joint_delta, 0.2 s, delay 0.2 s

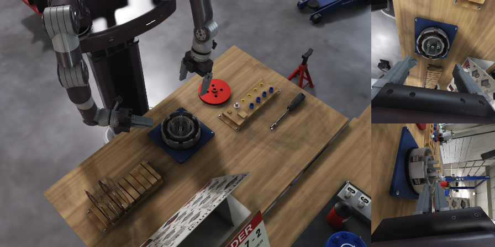R joints 25 72 67 54 -77 -80 75, 374 -100 942, 57 79 -21, 9 20 98, 12. L joints -9 19 41 94 36 26 -103, 425 73 1110, 5 -27 -96, 98 19 0, 94. Torso joints 930. Base. Camera 1175 -439 2173, -48 30 -82, 56 83 -2

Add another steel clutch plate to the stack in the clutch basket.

R630266559620453669317503 L500501499499498501502500 B500500500
